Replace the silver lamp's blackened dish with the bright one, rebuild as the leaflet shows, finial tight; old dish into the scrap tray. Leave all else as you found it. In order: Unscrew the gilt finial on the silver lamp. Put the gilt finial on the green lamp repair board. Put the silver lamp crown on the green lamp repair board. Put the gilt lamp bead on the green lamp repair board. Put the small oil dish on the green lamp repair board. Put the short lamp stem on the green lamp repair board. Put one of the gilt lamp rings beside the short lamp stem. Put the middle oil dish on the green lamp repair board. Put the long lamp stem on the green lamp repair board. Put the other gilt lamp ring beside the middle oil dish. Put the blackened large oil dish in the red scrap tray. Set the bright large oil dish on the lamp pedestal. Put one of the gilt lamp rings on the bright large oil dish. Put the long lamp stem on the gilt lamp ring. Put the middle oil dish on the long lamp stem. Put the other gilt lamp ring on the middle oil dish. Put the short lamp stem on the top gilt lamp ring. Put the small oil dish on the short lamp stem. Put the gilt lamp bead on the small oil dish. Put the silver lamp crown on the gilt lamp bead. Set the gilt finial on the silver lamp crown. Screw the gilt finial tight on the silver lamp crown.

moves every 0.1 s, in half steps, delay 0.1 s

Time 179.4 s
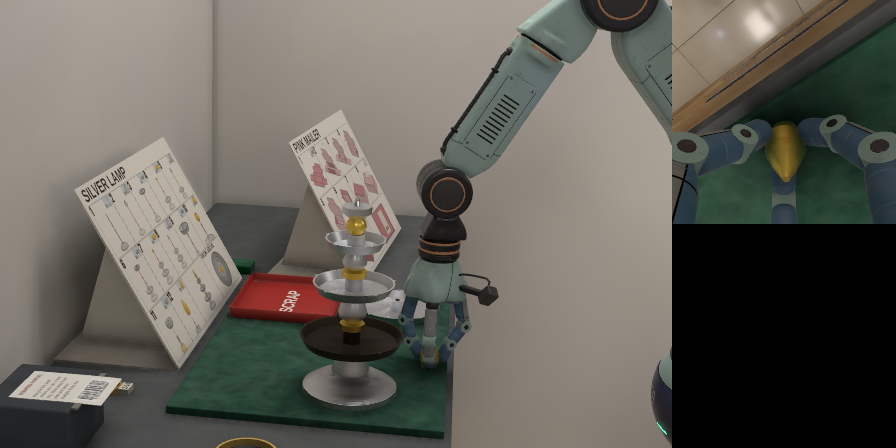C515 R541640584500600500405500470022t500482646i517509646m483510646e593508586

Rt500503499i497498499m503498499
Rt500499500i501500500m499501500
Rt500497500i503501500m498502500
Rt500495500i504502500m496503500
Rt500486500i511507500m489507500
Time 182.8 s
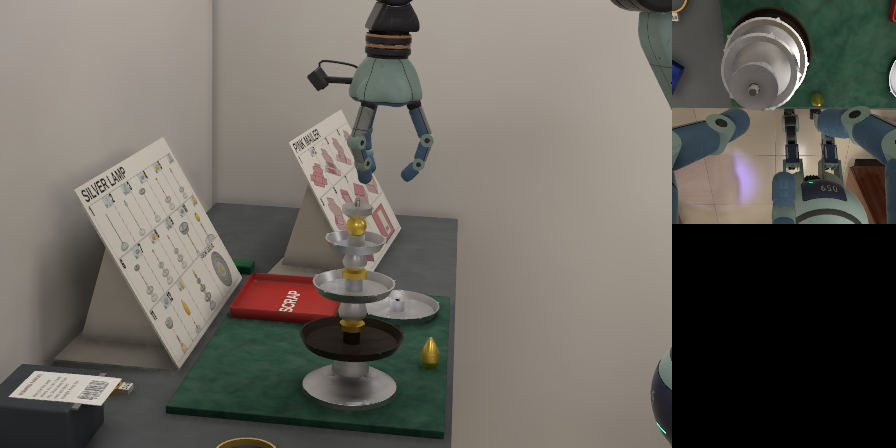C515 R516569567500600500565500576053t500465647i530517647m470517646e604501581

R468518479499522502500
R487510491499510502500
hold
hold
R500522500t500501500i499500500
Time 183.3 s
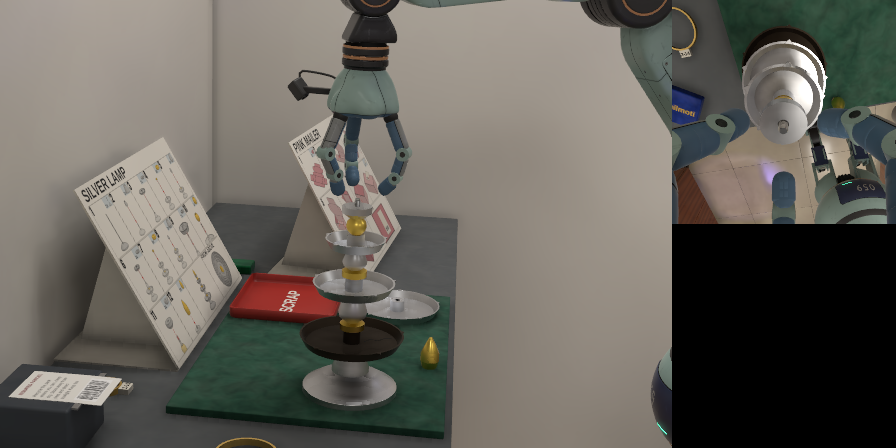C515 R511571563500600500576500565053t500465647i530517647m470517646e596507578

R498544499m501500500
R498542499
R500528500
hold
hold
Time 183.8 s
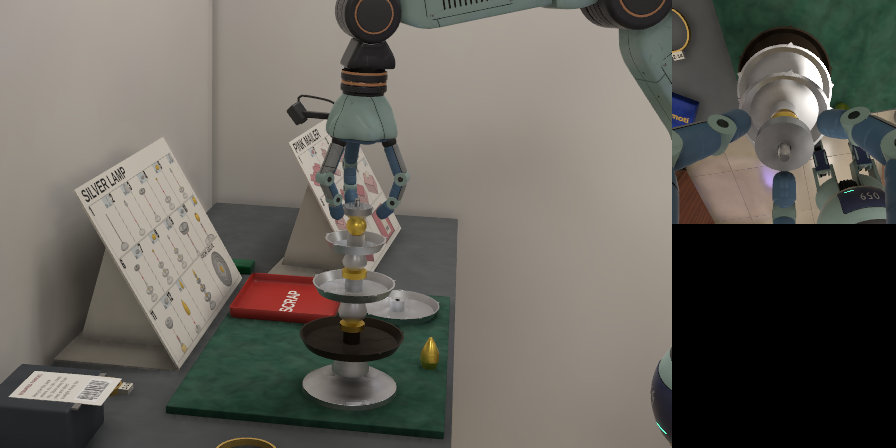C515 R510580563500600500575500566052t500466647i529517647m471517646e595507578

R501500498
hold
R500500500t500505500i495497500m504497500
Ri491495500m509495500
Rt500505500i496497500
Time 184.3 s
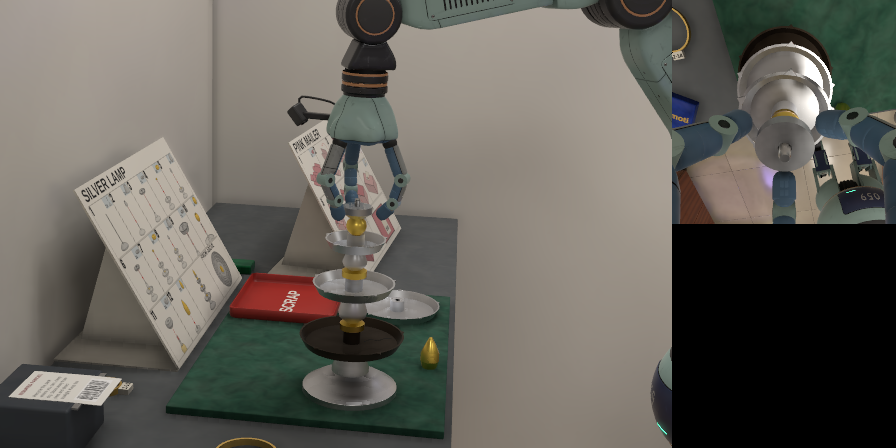C515 R511580563500600500575500566047t500468647i527516647m472516646e596507578

Rt500505500i496497500m504498500
Rt500505500i500499500m503498500
Rt500504499i493496498m506497498
Rt500516493i478487489m521488489
Rt500527485i466480476m533481477
Ri467481477
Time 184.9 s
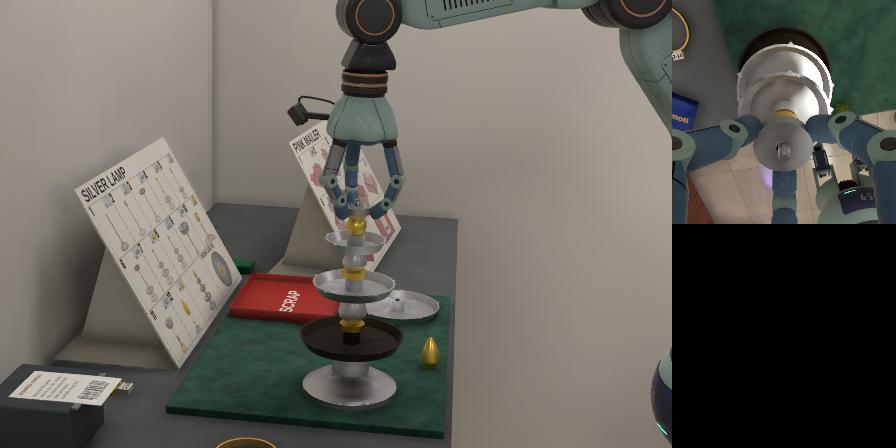C515 R511580563500600500575500566033t500474646i522513646m480512646e595507578

Rt500524487i469482479m530482480
Rt500524487i469481479m530481479
Rt500526486i467480477m532480477
Rt500527485i466479475m533479475
Rt500529484i465478473m535479473
R500492500
R500480500
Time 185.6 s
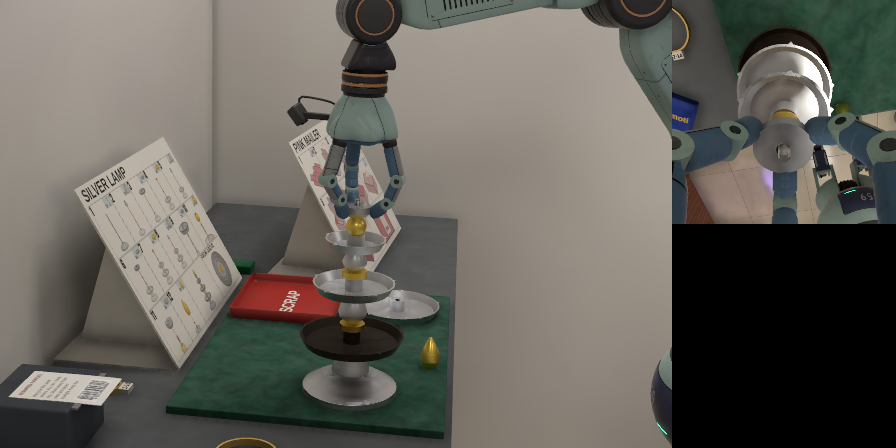C515 R511580563500600500575500566032t500475645i521513646m480512645e595507578

R500462500
R498450499t500528484m534478474
R500452500
R500464500
R500482500
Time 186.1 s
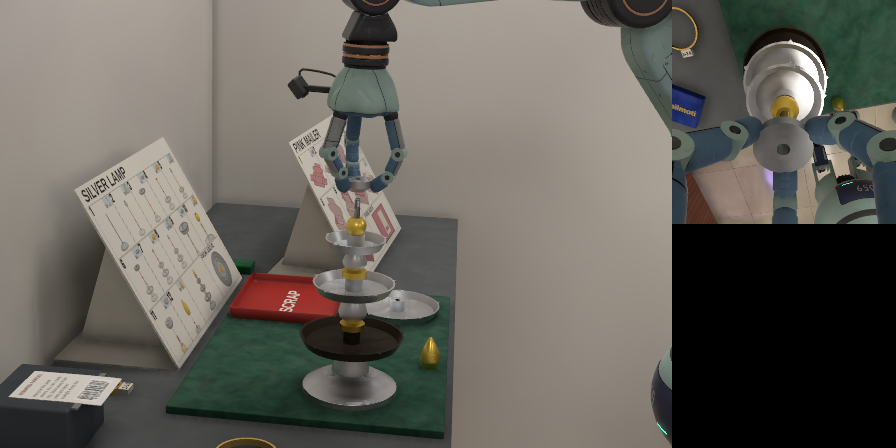C515 R510570563500600500575500566032t500475645i521512646m480512645e596506578

R500494500
Rt500529484i464478472m535478473
hold
R498500503
R490502517
R477508535
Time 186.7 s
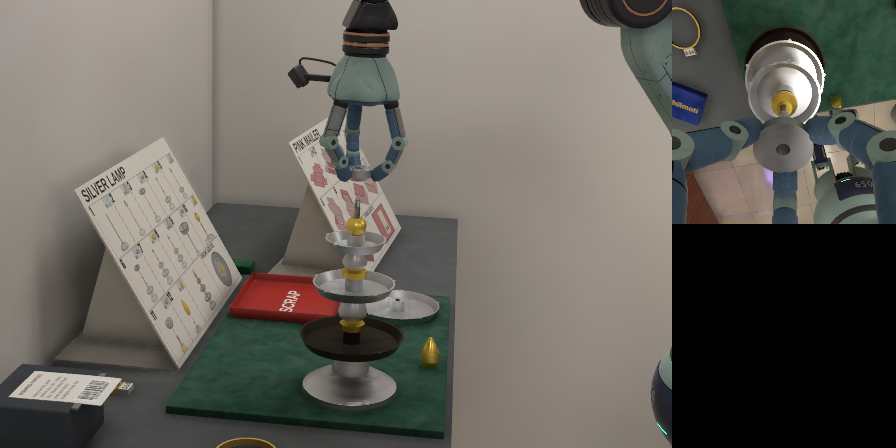C515 R510567563500600500575500566032t500475645i521513646m481512645e596507578

R465524554
R457542565
R455560569
R457574565
R462584562
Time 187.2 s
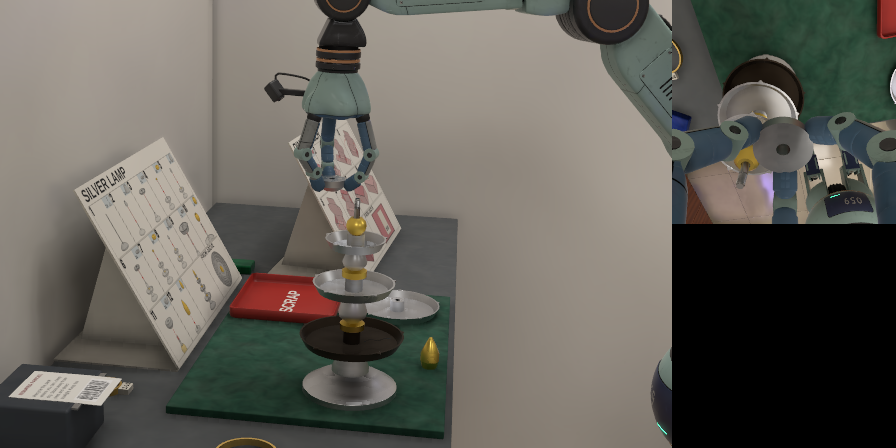C515 R501576578500600500575500566032t500475645i521512646m481512645e587513583

R466586557
R468588551m534477473
R469592546
R471594543
R475594541
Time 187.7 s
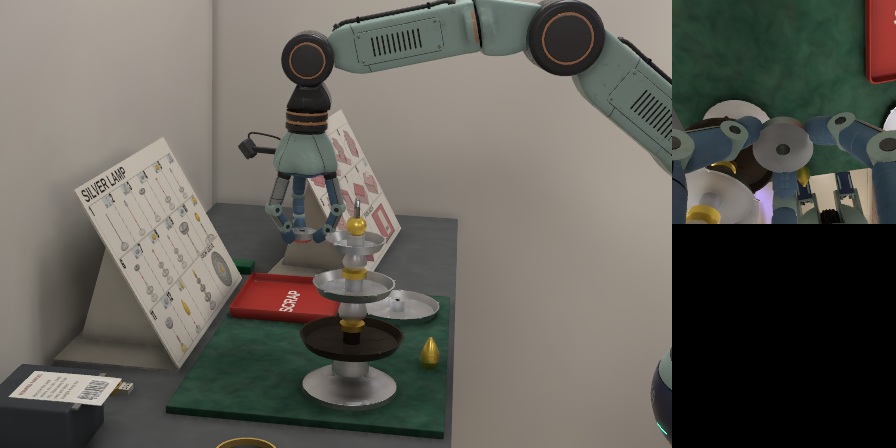C515 R491600593500600500575500566032t500475645i521513646m480512645e577525589

R476596539
R477600535
R480600530
R485596524
R491582513
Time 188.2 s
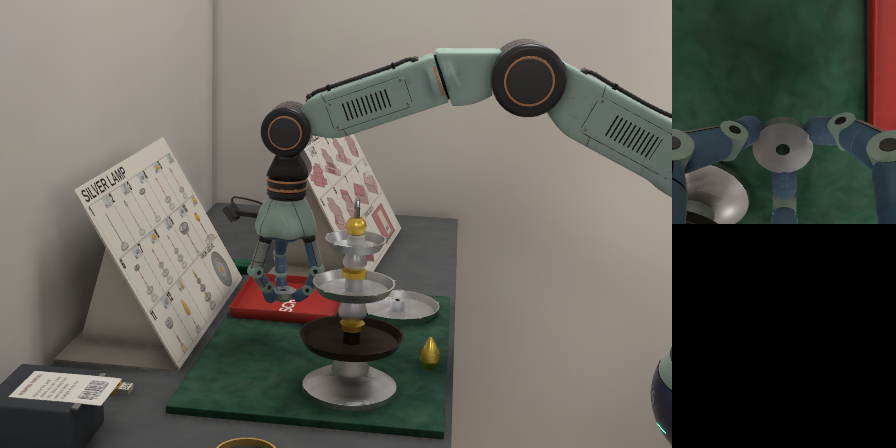C515 R485627603501600500575500566032t500475645i521513646m480512645e568540594

R496562505
R499540502
R500524500
R500510500
hold
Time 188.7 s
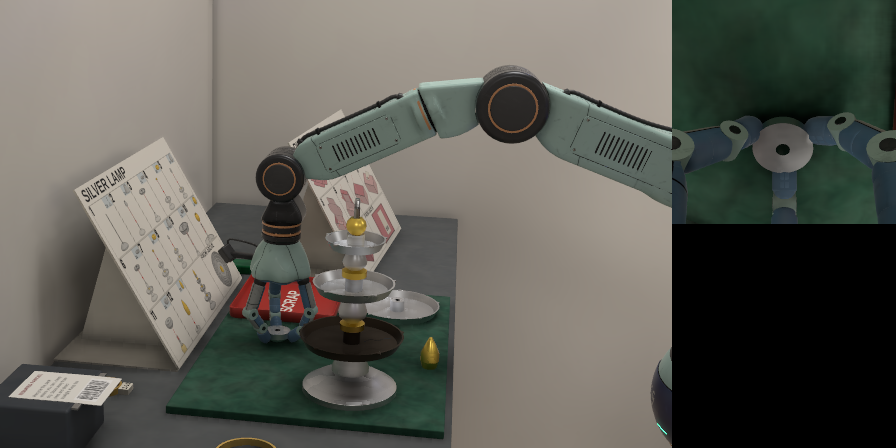C515 R484642605500600500575500566032t500475645i521513646m480512645e564548595

hold
Rt500516493i480487489m520487489
Rt500501500i499500500m501500500
Rt500498500i502501500m498501500
Rt500496500i503502500m497502500
Rt500493500i507504500m492504500
Rt500491500i508504500m491505500
Rt500495501i506503501m493504501
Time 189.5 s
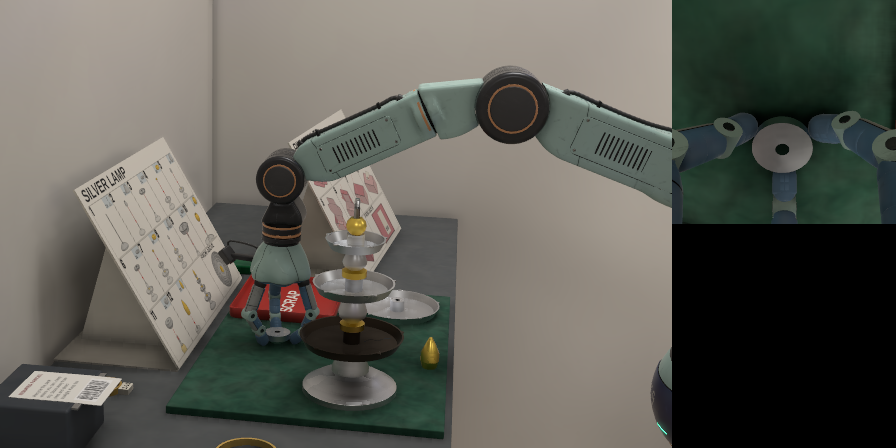C515 R484643605500600500575500566041t500470646i524515646m476514646e564548595

Rm495502501
Rm497501501
Rt500501500m497501501
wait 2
R500478500t500505500i496497500m504498500
R500452500
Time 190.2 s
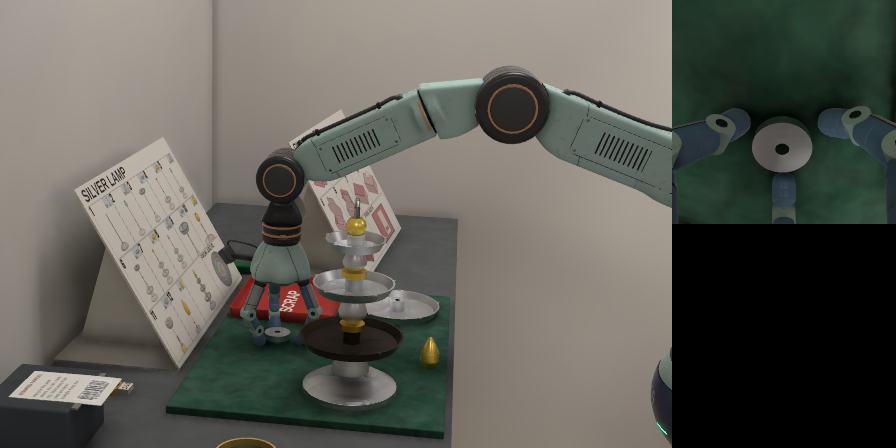C515 R484642605500600500575500566054t500465647i530518647m469518647e564548595

R501422498t500505500i495497500
R504400495t500504499i495497499m505497499
R507388490t500513496i484491494m516491494
R511386485t500500501i499500500m501499500
R515382476t500497501i503502501
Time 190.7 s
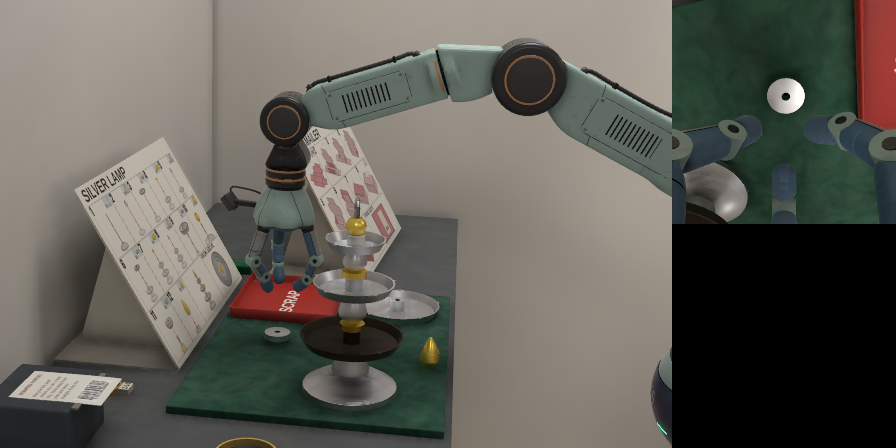C515 R485617603500600500575500566028t500477645i518510644m481511644e569538594

R520388470
R523390462i504502501m497502501
R527394456
R535402446
R540410438
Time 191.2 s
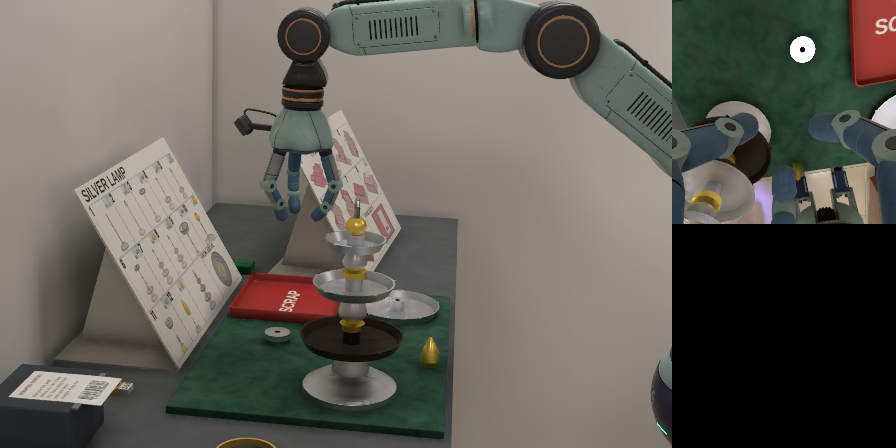C515 R491587593499600500575500566041t500471646i524514646m475514646e577525589

R548422428
R553438420
R555460414
R553482415
R544500430
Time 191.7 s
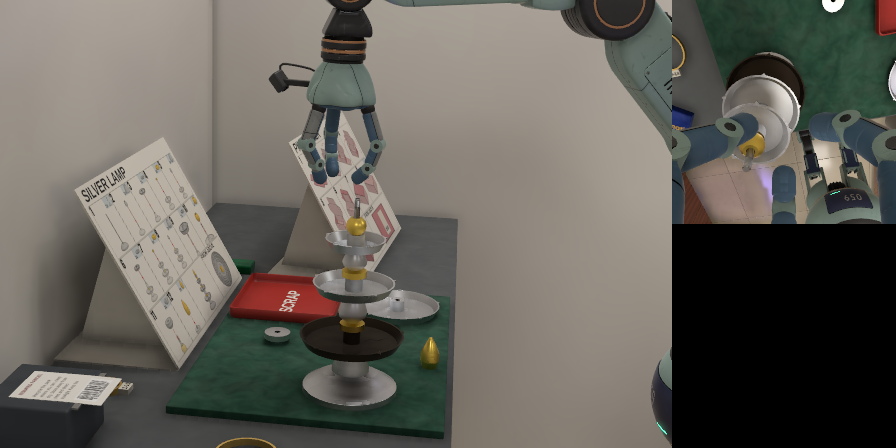C515 R505570572499600500575500566041t500471646i524514646m475514646e590511581

R530512452
R515510476
hold
hold
hold
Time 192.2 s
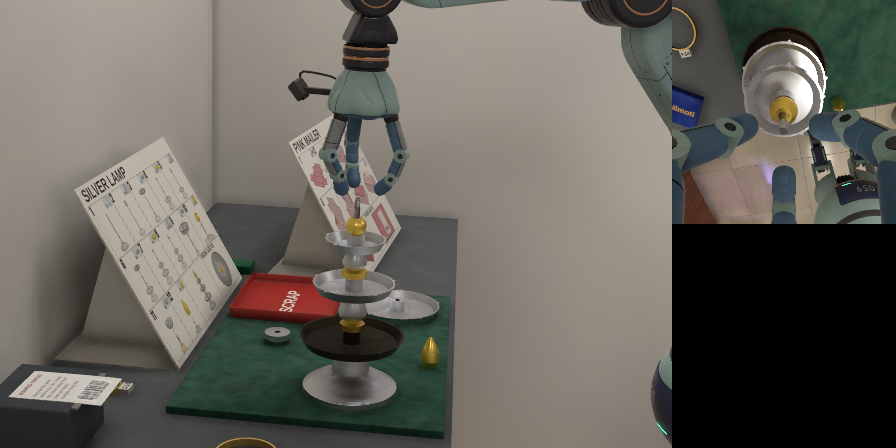C515 R510572563500600500575500566041t500471646i524514646m475514646e596506578

R498522499t500501500
R498544499
R500554500
R500552500
R500538500
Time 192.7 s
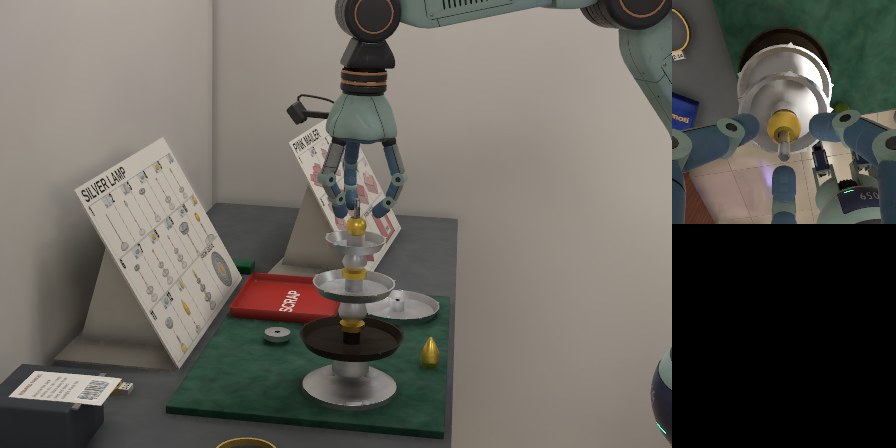C515 R510581563500600500575500566040t500472646i524514646m475514646e595507578

R500522500
R500510500
hold
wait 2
Rt500505500i492495500m509495500
hold
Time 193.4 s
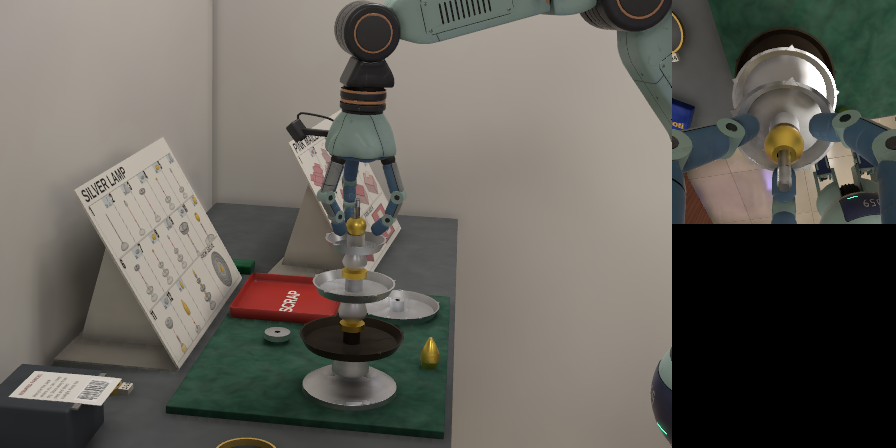C515 R510585563500600500575500566040t500472646i524514646m475514646e595508578

Rt500505500i496498500m504498500
Rt500505500i496498500m503498500
Rt500502500i499500500m501500500
Rt500508496i488493494m512493494
Rt500519490i474485483m526485483
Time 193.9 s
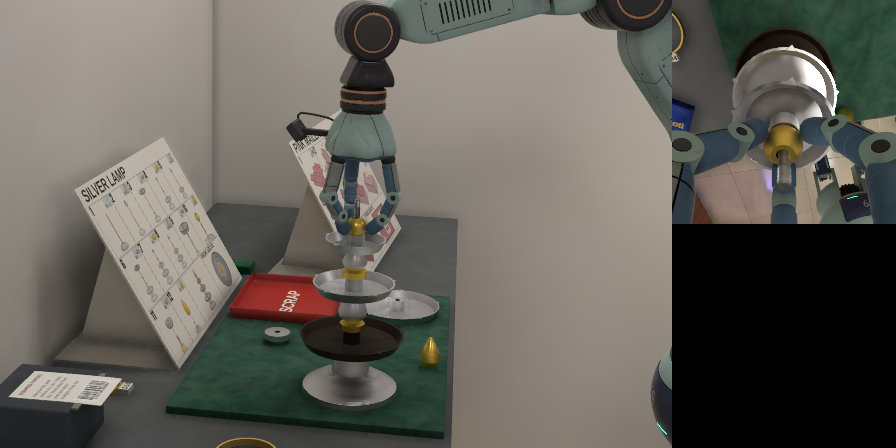C515 R510585563500600500575500566026t500479647i518511647m482511647e595507578

Rt500526484i466480473m533480474
Rt500526484i467480473m533480473
Rt500527483i466480472m533480472
Rt500528482i466479471m534479471
Ri465479469m535478469
Rt500529481i464478468m536478468
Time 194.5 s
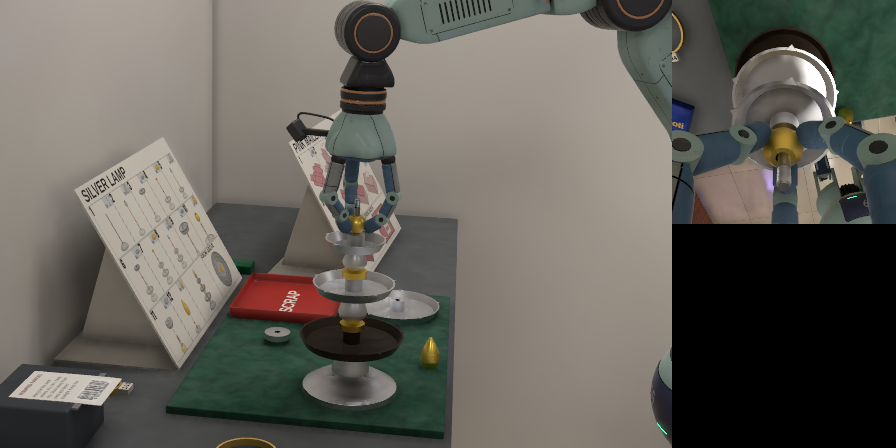C515 R510585563500600500575500566020t500482645i515509645m485510645e595507578

R500496500m536477468
R500490500i464478467
R500476500
R500460500
R500448500
R500440500
